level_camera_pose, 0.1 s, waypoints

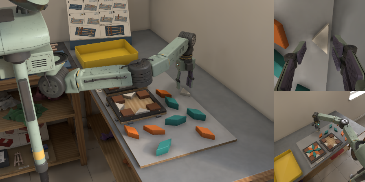R 230 816 1506, 0 100 0, 93 0 38, 52. Base. Camera 886, -1 49 87, 100 1 0
R558704626500600500593500538052 B500500500

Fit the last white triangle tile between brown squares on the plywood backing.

R558709626500600500593500538052 B499500500
